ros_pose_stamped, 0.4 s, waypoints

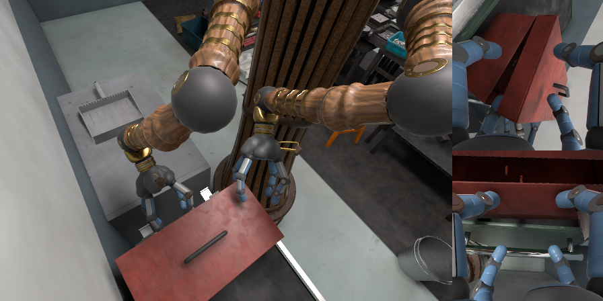R 585 -323 1034, 52 57 -64, 24 -81 -53, 115, tips 0 -67 179, 67 0 179, 0 67 179, -67 0 178. L 498 -81 1146, 79 8 -61, 33 78 54, 114, tips 0 63 179, 64 0 179, 0 -70 179, -64 0 179. Camera 822 -161 1821, -56 -5 -83, -19 98 7
right_pose: {position: {x: 0.5848, y: -0.3234, z: 1.0338}, orientation: {x: -0.904, y: -0.030, z: -0.299, w: 0.303}}
right_gripper: {position: 0.1147}
right_thumb: {thumb_x: 0.0000, thumb_y: -0.0669, thumb_z: 0.1789}
right_index: {index_x: 0.0671, index_y: 0.0004, index_z: 0.1791}
right_middle: {middle_x: 0.0000, middle_y: 0.0673, middle_z: 0.1787}
right_ring: {ring_x: -0.0669, ring_y: 0.0000, ring_z: 0.1783}
left_pose: {position: {x: 0.4980, y: -0.0810, z: 1.1462}, orientation: {x: 0.281, y: 0.851, z: 0.182, w: 0.404}}
left_gripper: {position: 0.1137}
left_thumb: {thumb_x: 0.0000, thumb_y: 0.0635, thumb_z: 0.1786}
left_index: {index_x: 0.0636, index_y: 0.0000, index_z: 0.1785}
left_middle: {middle_x: -0.0004, middle_y: -0.0698, middle_z: 0.1790}
left_ring: {ring_x: -0.0639, ring_y: 0.0000, ring_z: 0.1787}

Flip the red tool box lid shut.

right_pose: {position: {x: 0.5857, y: -0.3225, z: 1.0333}, orientation: {x: -0.905, y: -0.032, z: -0.297, w: 0.302}}
right_gripper: {position: 0.1153}
right_thumb: {thumb_x: 0.0000, thumb_y: -0.0673, thumb_z: 0.1790}
right_index: {index_x: 0.0695, index_y: -0.0008, index_z: 0.1789}
right_middle: {middle_x: 0.0000, middle_y: 0.0672, middle_z: 0.1783}
right_ring: {ring_x: -0.0671, ring_y: 0.0000, ring_z: 0.1783}
left_pose: {position: {x: 0.4935, y: -0.0774, z: 1.1404}, orientation: {x: 0.301, y: 0.847, z: 0.186, w: 0.396}}
left_gripper: {position: 0.0955}
left_thumb: {thumb_x: 0.0000, thumb_y: 0.0636, thumb_z: 0.1785}
left_index: {index_x: 0.0637, index_y: 0.0000, index_z: 0.1785}
left_middle: {middle_x: -0.0015, middle_y: -0.0597, middle_z: 0.1780}
left_ring: {ring_x: -0.0640, ring_y: 0.0000, ring_z: 0.1787}
